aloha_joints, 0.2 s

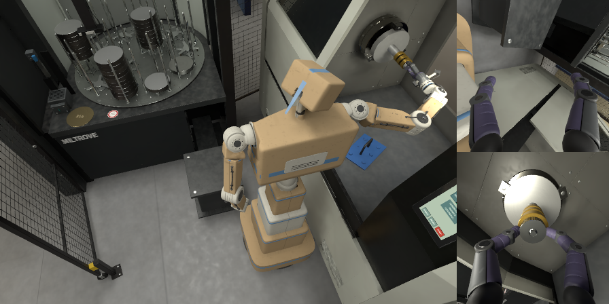R joints -62 62 72 64 -19 49 -145, 306 -778 1347, 100 -1 0, -1 -53 -85, 39, tips 0 -28 145, 0 28 146. L joints -28 14 -37 51 31 27 -122, 146 266 776, 79 -12 -60, 59 40 70, 126, tips 0 75 146, 0 -74 147. Torso joints 721. Base. Camera -732 432 2433, 57 -9 -82, -24 -97 -6
[-0.491, 0.239, -0.646, 0.897, 0.548, 0.468, -2.134, 1.00, 0.000, 0.075, 0.146, 0.000, -0.074, 0.147, -1.087, 1.083, 1.265, 1.119, -0.323, 0.852, -2.528, 0.31, 0.000, -0.028, 0.145, 0.000, 0.028, 0.146, 0.721, 0.000, 0.000, 0.000]

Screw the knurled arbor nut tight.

[-0.491, 0.239, -0.646, 0.897, 0.548, 0.468, -2.135, 1.00, 0.000, 0.075, 0.146, 0.000, -0.074, 0.147, -1.015, 1.081, 1.292, 1.095, -0.464, 0.842, -2.242, 0.19, 0.000, 0.007, 0.129, 0.000, -0.020, 0.119, 0.721, 0.000, 0.000, 0.000]
